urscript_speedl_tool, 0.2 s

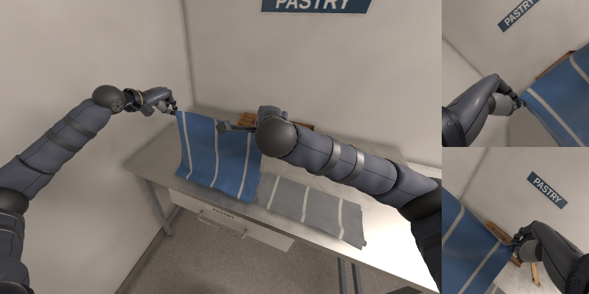R 124 300 434, 11 86 49, 19 -50 84, 0, tips 18 50 121, 21 64 124, 5 50 126, -12 54 121, -27 56 109. L -171 303 563, 27 86 43, -45 51 -73, 0, tips 16 -43 124, 17 -51 126, 6 -45 63, -10 -43 56, -22 -42 51. Base. Head 11 40. Camera 1450, 0 64 77, 100 0 0

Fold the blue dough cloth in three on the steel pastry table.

speedl(in_tool([-0.015, 0.023, 0.097, 0.01, -0.02, 0.04]), a=5) # right
rq_move(255) # right
set_thumb([0.000, 0.000, 0.000]) # right
set_index([0.000, 0.000, 0.000]) # right
set_middle([0.000, 0.000, 0.000]) # right
set_ring([0.000, 0.000, 0.000]) # right
set_little([0.000, 0.000, 0.000]) # right
speedl(in_tool([-0.009, -0.021, 0.100, -0.06, 0.01, 0.00]), a=5) # left
rq_move(255) # left
set_thumb([0.000, 0.000, 0.000]) # left
set_index([0.000, 0.000, 0.000]) # left
set_middle([0.000, 0.000, 0.000]) # left
set_ring([0.000, 0.000, 0.000]) # left
set_little([0.000, 0.000, 0.000]) # left
set_base([0.000, 0.000, 0.00])
set_head([0.00, 0.00])
